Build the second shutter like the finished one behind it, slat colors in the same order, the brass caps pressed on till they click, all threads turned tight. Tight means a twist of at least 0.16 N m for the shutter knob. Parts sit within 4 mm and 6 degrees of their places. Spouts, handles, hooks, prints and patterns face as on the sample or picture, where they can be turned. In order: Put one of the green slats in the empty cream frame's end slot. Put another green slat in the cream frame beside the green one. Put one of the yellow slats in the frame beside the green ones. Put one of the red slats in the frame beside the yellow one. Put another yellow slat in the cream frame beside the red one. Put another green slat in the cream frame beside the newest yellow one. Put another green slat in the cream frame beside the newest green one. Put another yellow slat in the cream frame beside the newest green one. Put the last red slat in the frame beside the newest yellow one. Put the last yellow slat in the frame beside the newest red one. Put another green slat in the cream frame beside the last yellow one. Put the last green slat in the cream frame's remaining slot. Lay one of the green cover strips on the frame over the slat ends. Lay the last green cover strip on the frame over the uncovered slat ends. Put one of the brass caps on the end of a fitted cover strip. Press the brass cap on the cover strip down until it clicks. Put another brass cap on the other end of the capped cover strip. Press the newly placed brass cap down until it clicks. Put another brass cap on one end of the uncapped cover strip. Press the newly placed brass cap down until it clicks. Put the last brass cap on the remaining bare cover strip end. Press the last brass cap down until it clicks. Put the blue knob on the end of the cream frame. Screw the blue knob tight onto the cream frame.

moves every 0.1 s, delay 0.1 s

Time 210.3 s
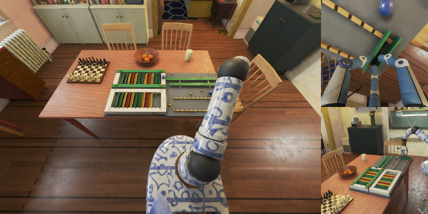C557 R612678378500600501600500500021t500481647i516509647m484510646e561573330 E500557

R501507500
R501512500
R501514500
R500513500
R500511500
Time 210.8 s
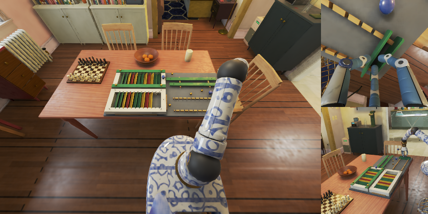C557 R612682378500600500600500500021t500481647i516509647m484510646e562576331 E500557

R500508500
hold
hold
hold
Rt500505500i496498500m503497500
hold
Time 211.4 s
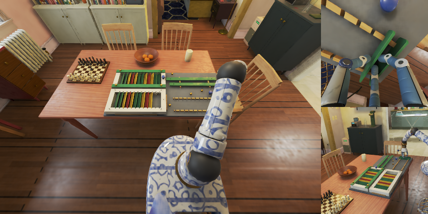C557 R612686378500600501600500500021t500481647i516509647m484510646e562578332 E500557

Rt500505500i496498500m504497500
Rt500505500i495497500m504498500
Rt500505500m504498500
Rt500500499i500499500m504497500
Rt500499499m505497499
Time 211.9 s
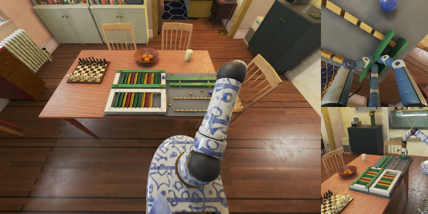C557 R612686378500600501600500500010t500488647i511507647m488507647e562578332 E500557

Ri501500499m505496499
Rm505497500
Rm505497500
Rt500506498i493496497m506496496
Rt500516492i481489488m518488486
